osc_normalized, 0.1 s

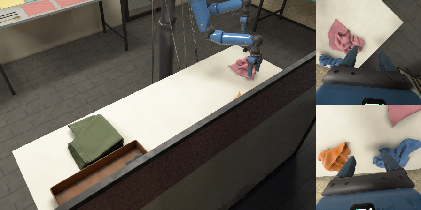R 570 -312 152, 14 -9 -99, 51 86 -1, 78. L 465 118 212, 15 -9 -98, 23 97 -6, 62. Base. Camera 386 -1896 1246, -21 69 -69, 96 29 0

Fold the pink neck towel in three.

[0.000, 0.012, 0.000, -0.019, 0.018, 0.121, -0.66, -0.014, -0.018, -0.007, 0.000, 0.002, -0.026, -0.25, 0.000, 0.000, 0.000]
